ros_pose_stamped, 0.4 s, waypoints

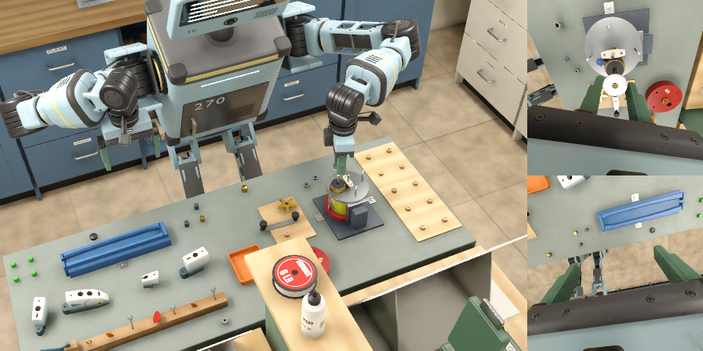R 374 -333 288, 0 -1 -100, -1 -100 1, 110. L 501 168 184, 0 0 -100, 94 -34 0, 34. Base. Camera 1603 -481 1424, -65 26 -71, 39 92 -2
right_pose: {position: {x: 0.3739, y: -0.3325, z: 0.2884}, orientation: {x: 1.000, y: -0.004, z: 0.000, w: 0.007}}
right_gripper: {position: 0.1100}
left_pose: {position: {x: 0.5014, y: 0.1676, z: 0.1839}, orientation: {x: 0.819, y: 0.574, z: 0.001, w: 0.002}}
left_gripper: {position: 0.0345}
base: {forward: 0.0000, left: 0.0000, turn_left: 0.000}

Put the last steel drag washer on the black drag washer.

right_pose: {position: {x: 0.3739, y: -0.3324, z: 0.2885}, orientation: {x: 1.000, y: -0.004, z: 0.000, w: 0.007}}
left_pose: {position: {x: 0.5013, y: 0.1675, z: 0.1697}, orientation: {x: 0.819, y: 0.574, z: 0.001, w: 0.002}}
left_gripper: {position: 0.0245}
base: {forward: -0.0002, left: 0.0000, turn_left: 0.000}
